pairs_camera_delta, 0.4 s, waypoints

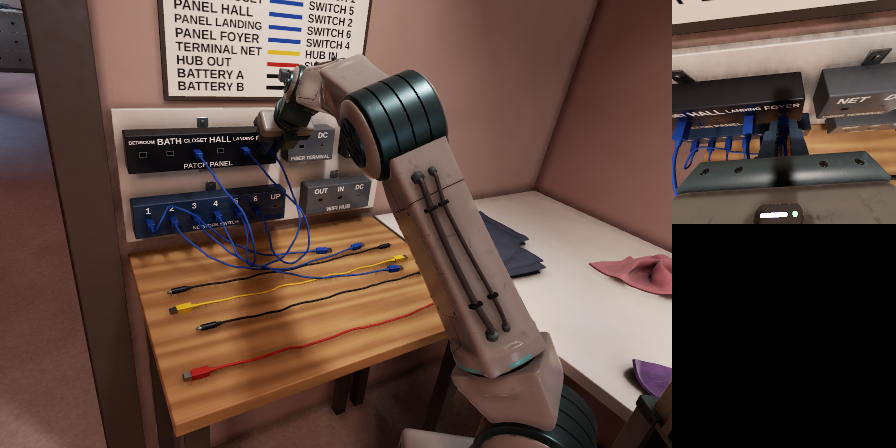R -147 -171 958, -43 32 84, 86 -13 49, 14. Base. Camera 555, 11 -89 -45

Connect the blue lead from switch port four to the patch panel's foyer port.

position x=-7 y=-5 z=+10 rotation rx=+0.2 ry=+0.1 rz=+0.1 grip=-14 | base forward=+0 left=+0 turn_left=+0.0
